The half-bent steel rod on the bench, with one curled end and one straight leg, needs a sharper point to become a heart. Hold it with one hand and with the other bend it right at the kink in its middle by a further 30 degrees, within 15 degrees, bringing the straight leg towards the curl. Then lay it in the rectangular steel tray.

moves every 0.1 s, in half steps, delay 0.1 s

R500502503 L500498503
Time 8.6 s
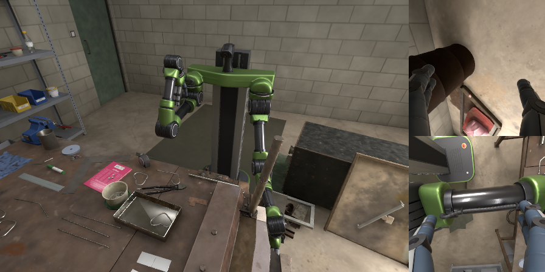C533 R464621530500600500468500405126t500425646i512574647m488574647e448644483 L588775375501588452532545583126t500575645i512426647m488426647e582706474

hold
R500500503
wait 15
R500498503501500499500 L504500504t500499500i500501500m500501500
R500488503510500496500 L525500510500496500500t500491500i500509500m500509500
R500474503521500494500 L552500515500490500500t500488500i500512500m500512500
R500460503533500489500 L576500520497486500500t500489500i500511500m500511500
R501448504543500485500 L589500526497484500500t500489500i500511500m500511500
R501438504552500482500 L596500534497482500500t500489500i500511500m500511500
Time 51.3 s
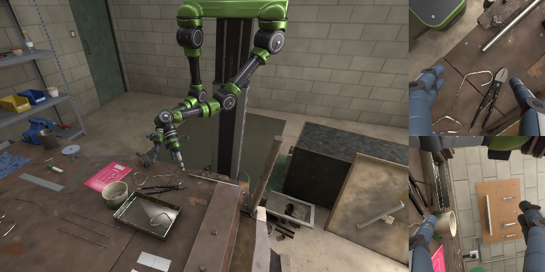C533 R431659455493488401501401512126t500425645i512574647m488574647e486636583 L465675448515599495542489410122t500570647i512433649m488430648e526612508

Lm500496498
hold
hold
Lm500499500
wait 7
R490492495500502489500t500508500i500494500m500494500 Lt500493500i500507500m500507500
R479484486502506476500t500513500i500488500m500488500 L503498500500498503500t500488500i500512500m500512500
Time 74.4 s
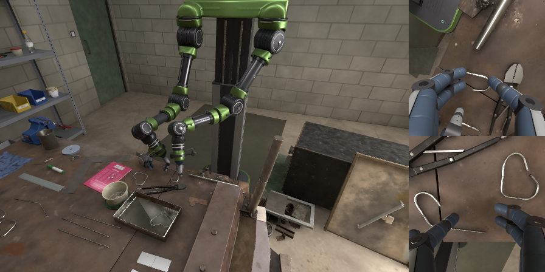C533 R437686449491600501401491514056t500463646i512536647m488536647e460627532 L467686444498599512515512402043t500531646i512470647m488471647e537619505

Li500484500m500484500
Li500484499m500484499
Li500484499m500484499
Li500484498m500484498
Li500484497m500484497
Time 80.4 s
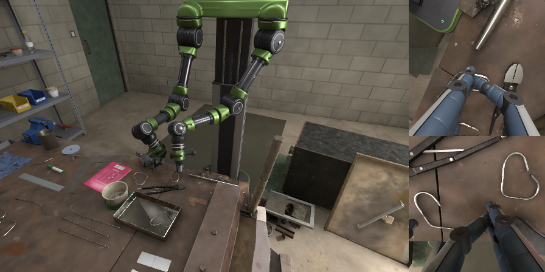C533 R437686450491600501401491514000t500520641i512524658m488523658e460627532 L467686444498599512515512402000t500503642i512489656m488490656e537619505

Rt500516484 Lt500513502
Lt500514502
Lt500515502
Ri500491499 Lt500515501
Rt500516485m500493499 Lt500515501
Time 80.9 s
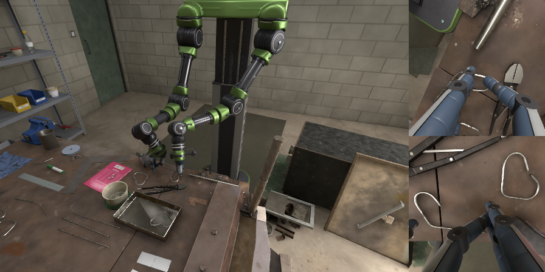C533 R437686450491600501401491514000t500519640i512523658m488522658e460627532 L467686444498599512515512402017t500523645i512489656m488490656e537619505

Rt500516486 Lt500514500
hold
hold
Rt500502496i500491499m500493499
Rt500489499m500492499
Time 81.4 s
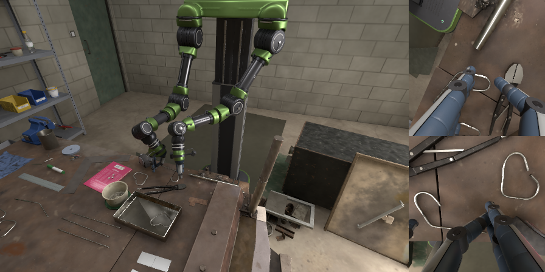C533 R437686450491600501401491514000t500517641i512522658m488521658e460627532 L467686444498599512515512402031t500537645i512489656m488490656e537619505

Rt500482505i500491499m500492499
Rt500476509m500495499
Rt500476508i500497499m500499500
Rt500476507i500498500m500501500
Rt500475504i500499500
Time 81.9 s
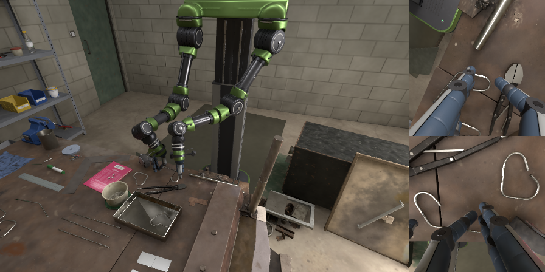C533 R437686450491600501401491514008t500486650i512512656m488510656e460627532 L467686444498599512515512402031t500537645i512489656m488490656e537619505

Rt500475503m500501500
Rt500475501i500499500
Rt500475499
Rt500475497i500499499m500499500
Rt500475495
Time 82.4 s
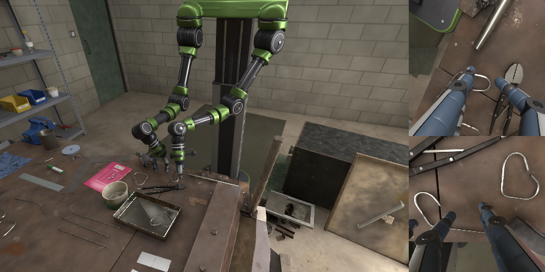C533 R437686450491600501401491514046t500448652i512511656m488511656e460627532 L467686444498599512515512402031t500537645i512489656m488490656e537619505

Rt500478494
Rt500484495i500501500
Lt500503500
hold
Rt500499499 Lt500503500
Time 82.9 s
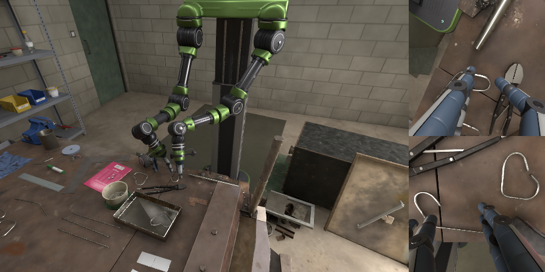C533 R437686450491600501401491514069t500425646i512511656m488510656e460627532 L467686444498599512515512402033t500539645i512489656m488490656e537619505

hold
hold
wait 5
R503502524499516501500 L501502510501498499500
R505504547497532503500 L496506517503496497500
R506508568497546503500 L492510524504494496500
